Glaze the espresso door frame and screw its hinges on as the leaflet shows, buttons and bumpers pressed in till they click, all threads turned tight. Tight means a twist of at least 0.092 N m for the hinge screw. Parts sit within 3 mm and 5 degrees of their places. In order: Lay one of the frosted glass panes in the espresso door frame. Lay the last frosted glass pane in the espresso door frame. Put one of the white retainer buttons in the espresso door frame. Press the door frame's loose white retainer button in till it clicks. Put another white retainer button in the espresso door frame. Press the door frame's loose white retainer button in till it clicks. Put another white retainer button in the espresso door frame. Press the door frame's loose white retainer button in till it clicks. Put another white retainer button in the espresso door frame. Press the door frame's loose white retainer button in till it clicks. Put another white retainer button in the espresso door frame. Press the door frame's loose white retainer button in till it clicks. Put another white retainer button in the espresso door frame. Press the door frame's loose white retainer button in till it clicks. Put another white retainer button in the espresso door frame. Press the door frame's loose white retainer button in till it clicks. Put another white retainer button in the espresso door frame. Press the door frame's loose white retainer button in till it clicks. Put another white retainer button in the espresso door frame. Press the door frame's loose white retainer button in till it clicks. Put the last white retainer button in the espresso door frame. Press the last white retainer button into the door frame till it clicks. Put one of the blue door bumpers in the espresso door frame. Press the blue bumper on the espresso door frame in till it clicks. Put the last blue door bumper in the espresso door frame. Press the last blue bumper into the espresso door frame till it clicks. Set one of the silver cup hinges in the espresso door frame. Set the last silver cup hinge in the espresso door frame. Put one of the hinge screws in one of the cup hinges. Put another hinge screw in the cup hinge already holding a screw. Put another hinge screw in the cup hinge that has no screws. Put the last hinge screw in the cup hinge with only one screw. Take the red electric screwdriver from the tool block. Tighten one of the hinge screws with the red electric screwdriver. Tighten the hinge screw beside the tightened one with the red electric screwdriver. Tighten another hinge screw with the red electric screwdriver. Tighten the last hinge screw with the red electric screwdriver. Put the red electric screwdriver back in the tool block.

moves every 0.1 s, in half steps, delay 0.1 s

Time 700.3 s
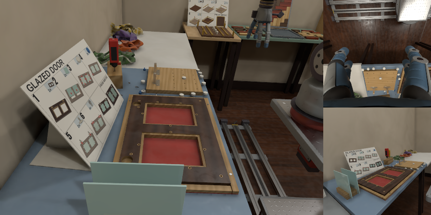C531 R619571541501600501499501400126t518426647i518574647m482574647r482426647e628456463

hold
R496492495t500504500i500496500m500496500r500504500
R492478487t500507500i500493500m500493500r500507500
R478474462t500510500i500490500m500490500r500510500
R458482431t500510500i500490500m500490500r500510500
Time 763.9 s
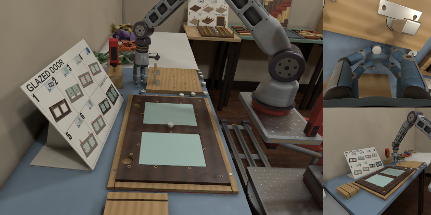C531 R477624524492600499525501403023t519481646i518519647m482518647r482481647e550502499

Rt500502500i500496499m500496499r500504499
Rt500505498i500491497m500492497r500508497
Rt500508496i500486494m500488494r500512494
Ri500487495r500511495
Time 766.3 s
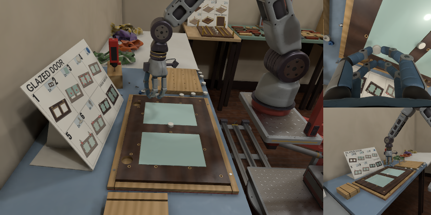C531 R496609457492600497547501412016t519484646i518516646m482507643r482494644e570482466

R532498393498490499500
R532500393498488499500i500489496m500497499
R534504394500488500500t500507498i500490496m500498499r500502499
R531510402500490500500
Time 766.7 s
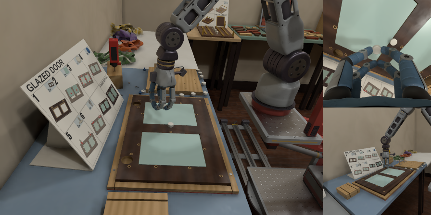C531 R503608435493600497553501415016t519484646i518516647m482506644r482493644e574481457

R528516412498492499500i500491497
R517522441498494499500m500499499r500501499
R508524471t500506498i500493498r500501500
R501516491t500505498m500501500r500499500
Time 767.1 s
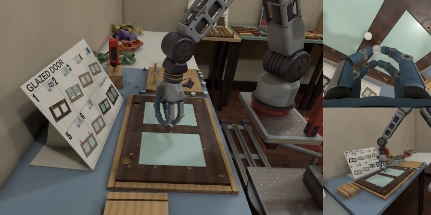C531 R508611417493600497558501419016t519484647i518516647m482507644r482493644e574483448

hold
hold
Ri500492497m500499500r500501500
R499502502t500507497i500490496m500497499r500503499
R502510504
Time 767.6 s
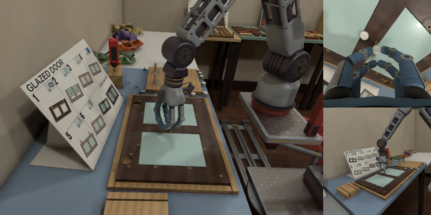C531 R508613416493600496559501419017t519483646i518516647m482508644r482492644e573484447

R504520505t500508497i500489496m500497499r500503499
R505522503m500497499r500503499
R502520501m500496499r500504499
R502514501
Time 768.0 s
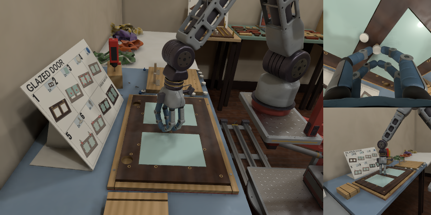C531 R509617417493600496559501419016t519484646i518516647m482507644r482493644e571485447

R500512500m500497499r500503499
R500508500t500507498m500498499r500502499
R500506500i500491497
R500504500t500506498m500499499r500501499
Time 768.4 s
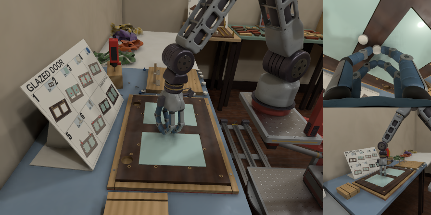C531 R509619417493600496559501419016t519484646i518516647m482507644r482493644e570486446

R500504500i500492497
Rt500505498i500493498m500501500r500499500
R500502500
hold
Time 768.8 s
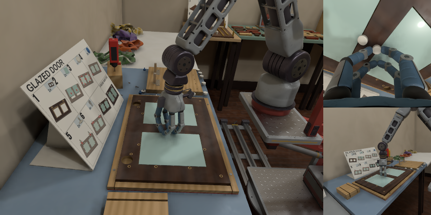C531 R509620417493600496559501419016t519484647i518516647m482507644r482493644e569486446

Rt500506498i500491497m500498500r500502500
Rt500505499i500493498
Rt500502500i500498500m500499500r500501500
Rt500499500i500501500m500501500r500499500
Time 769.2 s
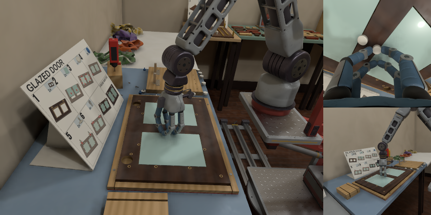C531 R509620417493600496559501419017t519484647i518516647m482507644r482493644e569487446

hold
Rt500499500m500502500r500498500
Rt500499500i500501500m500502500r500498500
Rt500497500i500503500m500504500r500496500
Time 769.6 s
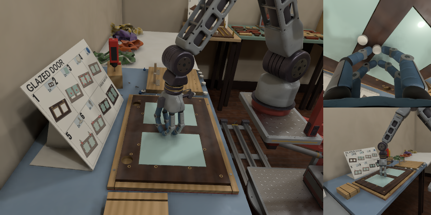C531 R509620417493600496559501419020t519482647i518518647m482509644r482492644e569487446

Rt500495500i500505500m500509501r500491501
Rm500510502r500490502
Rt500498500m500509502r500491502
Ri500501499m500506501r500494501
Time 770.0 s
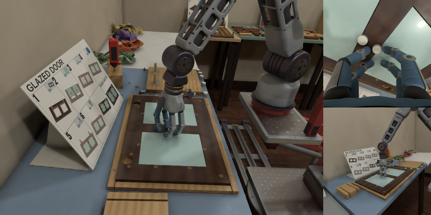C531 R509620417493600496559501419029t519477647i518522647m482517646r482483646e569486446

Rt500501500
hold
hold
R500490500m500501500
R499482502
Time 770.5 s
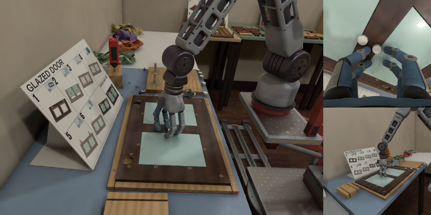C531 R509620417493600496559501419028t519478647i518522646m482521646r482479646e569487446

R497480505
R494486508
R488492516
R482500522
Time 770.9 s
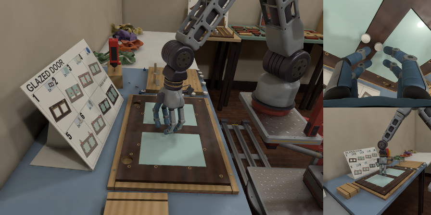C531 R508616418493600496559501419028t519478647i518522646m482522646r482479646e571485447

R484508518
R493512510
R498516503
R499516502
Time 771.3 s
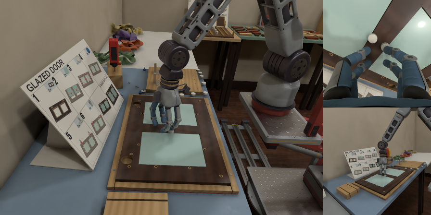C531 R506618421493600496559501419028t519478647i518522646m482522646r482479646e569486448

R500514500i500500501
hold
hold
Ri500500503
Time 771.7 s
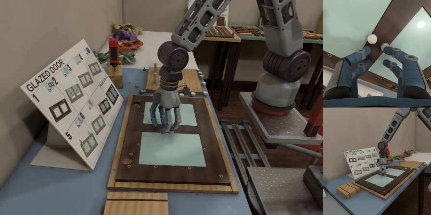C531 R506619421494600496559500419028t519478647i518522645m482522646r482479646e568487448

R499506502
R499492504
R502478511502496501500t500498499i500502502m500501500r500498500
R510472537505486496500t500498500
R518476567510474490500i500501499
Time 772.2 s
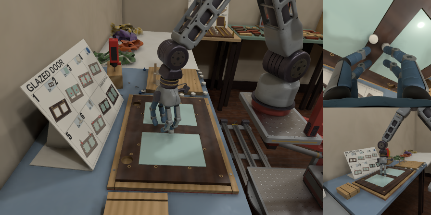C531 R506617422494600496559500419029t519478647i518523648m482522646r482478646e569486449

R522484587512468487500m500501500
R523488588515468486500
R523492588517468487500
R525494589517468487500
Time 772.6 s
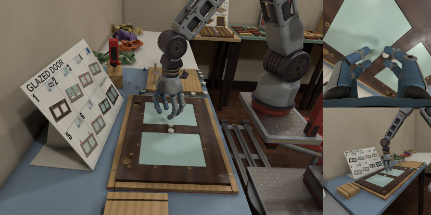C531 R510613438502600504574501433031t519476647i518523647m482523646r482477646e572483455

R525494589515468489500
R525494589517468490500
R526496587519466491500
R525498589520466492500
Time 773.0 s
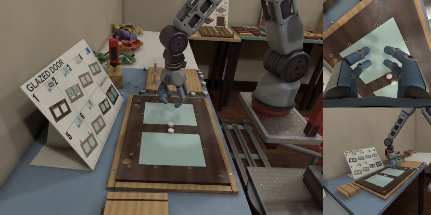C531 R516612456508598516588501452031t519476647i518524647m482524646r482477646e574481460

R526498587520468492500
R526500587519468494500
R525502589520468497500
R526504587521468498500
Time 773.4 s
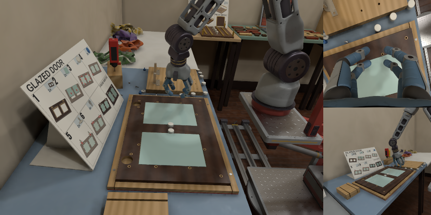C531 R521611475508595530596501474031t519476647i518524647m482524646r482477646e576479465

R524508583521470498500
R523514575518472498500
R516520550513480499500
R509520526507490500500
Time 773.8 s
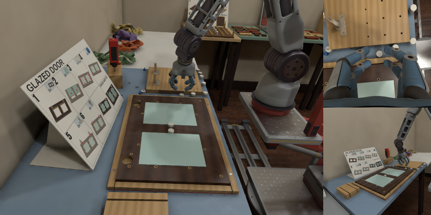C531 R526613493501590544600501495031t519476647i518524647m482524646r482477646e578478469

R503514507
R500506503502498501500
hold
R498500499500500500500
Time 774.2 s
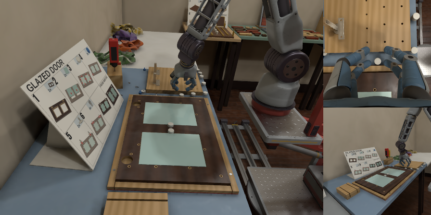C531 R528616496499588547600501500031t519476647i518524647m482524646r482477646e576479469

hold
hold
R502502501500504500500
R503504500500510500500
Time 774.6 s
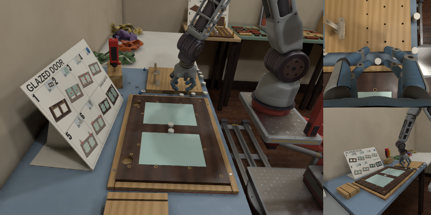C531 R527616496499588547600501500031t519476647i518524647m482524646r482477646e576479469

R503506500500516500500
R501510498500520500500
R503522500500516500500
R503530500
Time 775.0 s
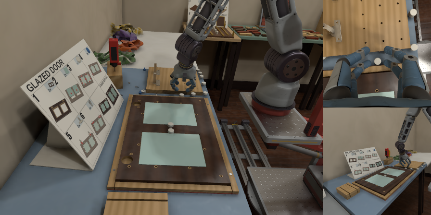C531 R528617496503588546600501490031t519476647i518524647m482524646r482477646e574480469

R502528501500502500500
R500522500
R500512500
hold
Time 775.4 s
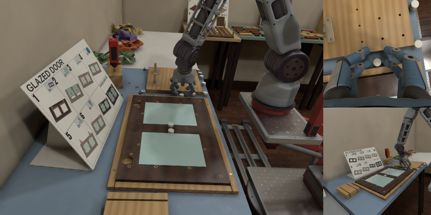C531 R528622496505588546599501487031t519476647i518524647m482524646r482477646e569483469

hold
Rt500502500i500498500m500499500r500501500
Rt500506500i500495500m500495500r500504500
hold
Rt500506500i500495500m500495500r500504500
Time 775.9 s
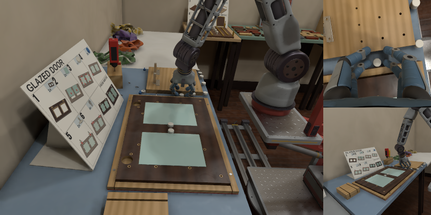C531 R528623496505588546599501487025t519480647i518521647m482521647r482479646e568484469

Rt500505500i500495500m500495500r500504500
Rt500503500m500495500r500504500
Ri500497500r500504500
Rt500503498i500496498m500496498r500504498
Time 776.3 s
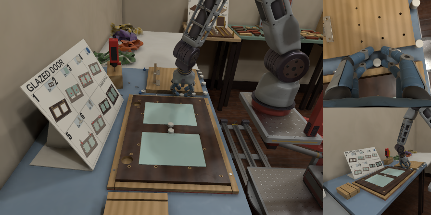C531 R528623496505588546599501487015t519485647i518516647m482517647r482482647e568483469

Rt500500499i500499500m500498500r500503500
Rt500499500r500504500
Rt500499501m500497500
Rr500504500
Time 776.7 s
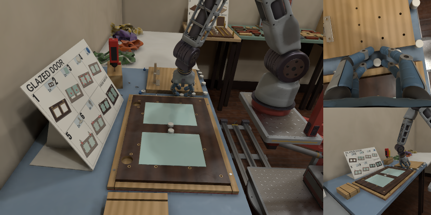C531 R528623496505589546599501487013t519486646i518515646m482517647r482483647e568483469

R500502500m500496499r500505499
R500500500m500496499
R500486500m500495499
R498468499r500505499
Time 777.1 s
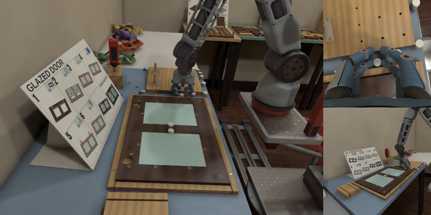C531 R528623496505589546599501487013t519486647i518515647m482517647r482484647e568483469

R500456490m500494498r500506498
R496456475
R492464443500498500500m500494498
R488474410m500493498r500507498
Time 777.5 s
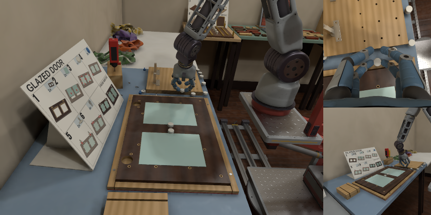C531 R528614492505589546599501487013t519486647i518515647m482517647r482484647e575480468

R487484397501496498500m500493497
R489492406r500507497
R493504434m500492497
R497512463r500508497
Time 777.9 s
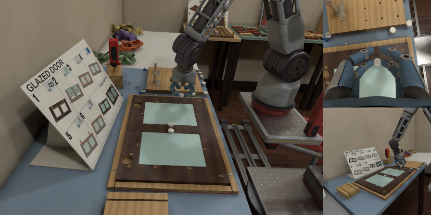C531 R525611473504588547599501489013t519486647i518515647m482516647r482484647e576480459

R498514489
R500506497
Rm500491497r500508497
hold
Rr500509497
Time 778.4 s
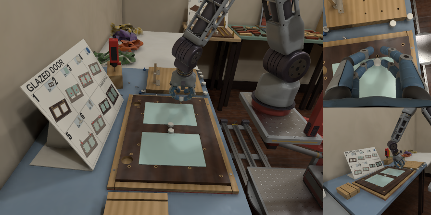C531 R525613470505588547599501489013t519486647i518515647m482516647r482484647e575481457

R500504510m500490497
R500508520m500490496
R502514521
R502518514500498500500m500489496r500510497
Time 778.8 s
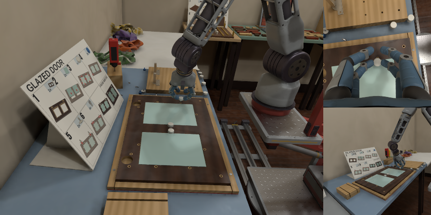C531 R525614473505588547599501489013t519486647i518515647m482516647r482484647e574481458

R503518507
R500512503r500510496
R500506500r500511496
R500506500m500489496
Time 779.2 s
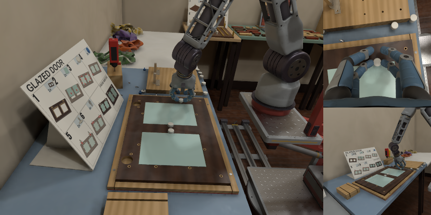C531 R525617474504588547599501490013t519486647i518515647m482516647r482484647e572482458

R500506500
R500506500m500488496r500511496
hold
R500502500r500512496
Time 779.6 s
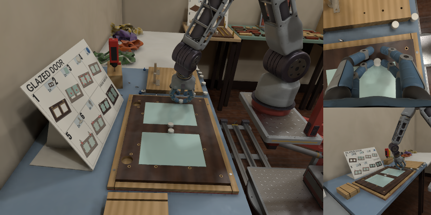C531 R525618474504588547599501490013t519486647i518515647m482516647r482484647e571483458

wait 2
Rt500499500i500501500
Rt500495500i500504500m500492496r500508496
Rt500492500i500507500m500496496r500504496
Rm500497496r500502496
Rm500498497r500502497
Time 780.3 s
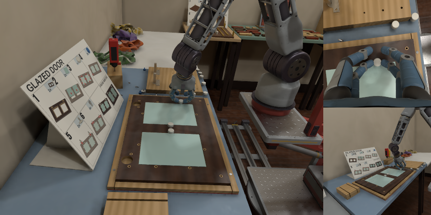C531 R525619474504588547599501490020t519482647i518518647m482516646r482484646e571483457

Ri500502500m500499498r500501498
Rm500500499r500500499
Rm500501500r500499500
Rm500501501r500499501
